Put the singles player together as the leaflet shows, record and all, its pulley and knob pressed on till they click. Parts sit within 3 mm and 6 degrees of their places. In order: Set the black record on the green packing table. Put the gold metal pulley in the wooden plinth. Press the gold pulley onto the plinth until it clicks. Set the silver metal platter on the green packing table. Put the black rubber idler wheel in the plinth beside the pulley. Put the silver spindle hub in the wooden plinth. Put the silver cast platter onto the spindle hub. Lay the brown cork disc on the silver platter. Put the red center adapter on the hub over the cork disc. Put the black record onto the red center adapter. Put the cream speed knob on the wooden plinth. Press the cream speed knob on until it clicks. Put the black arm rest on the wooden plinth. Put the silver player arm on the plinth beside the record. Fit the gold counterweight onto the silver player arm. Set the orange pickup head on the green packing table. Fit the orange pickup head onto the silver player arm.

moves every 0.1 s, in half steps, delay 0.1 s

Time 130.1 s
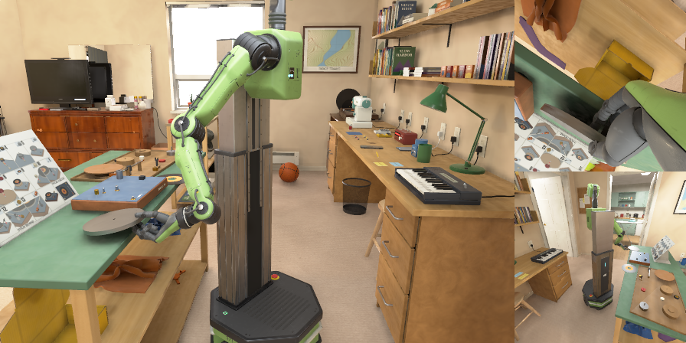C515 R410606499405470509470595503011t516535624i525559625m505561625r490543555e444544536

R498506498500510504500m500487495
R500504496500510504500
R498502498500506502500
R498500502
R498498506500496500500
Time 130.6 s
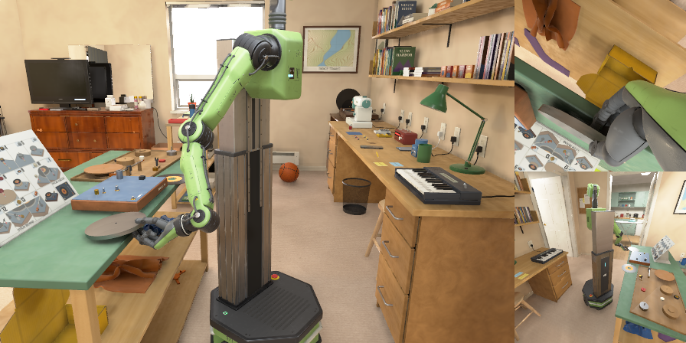C515 R410610498406470516471595505010t515535623i525559625m506561626r490543555e451547533

R501500510500490496500
R503502516502484494500
R503504518501480490500
R499504518499478488500
R497504518499476486500
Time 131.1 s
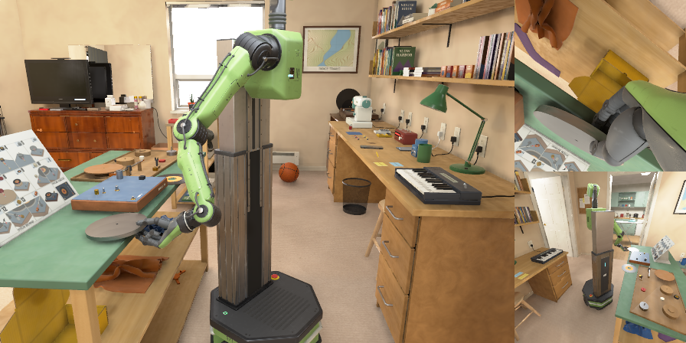C515 R411612501403477505477597502008t515536623i525559625m506560626r490543555e446546538

R497504518499476486500
R499504518501478486500
R501502516501480486500t502518492i497487495m499487493
R503500514501484488500
R505500512502488492500
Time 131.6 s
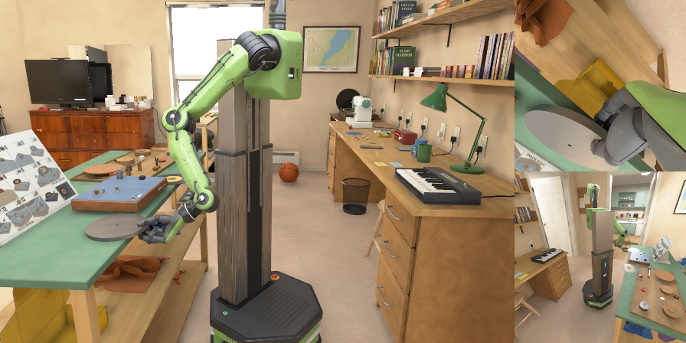C515 R410614504401491486491600499007t514538622i525560626m507560626r490543555e436539545

R505500510502492496500
hold
R502500502500498500500
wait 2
R502500502500500498500t501509497i499494498m499494497
Rt500501500i500501500m500500501
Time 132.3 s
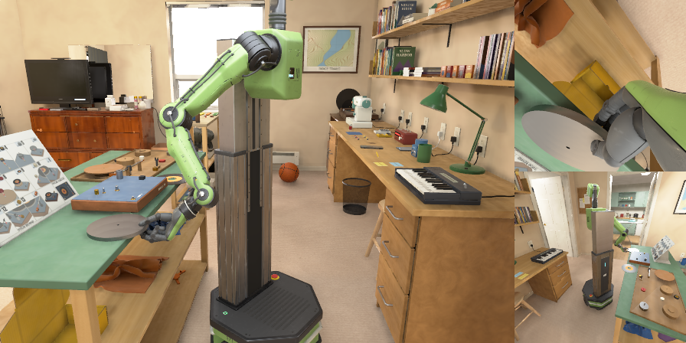C515 R411615506402495481494600500007t514537622i524559625m507559625r490543555e433536547

Rt500499500i500502500m500502500
R500500500t500498500i500503500m500503500
Rt500497499i500504500m500504499
Rt501494500i500507500m500507500r500499503
Rt501492501i500505500r500499505
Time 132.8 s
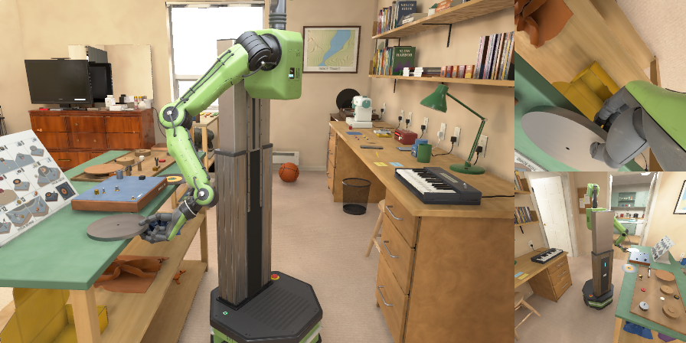C515 R411615506402495481495600500013t514534623i524562625m506562625r490543555e432536547

Rt501495502r500499505
Rm500501500r500499505
Rt500499501r500499505
R506498502i499500500r500499505
R514498501500502498500r500499503
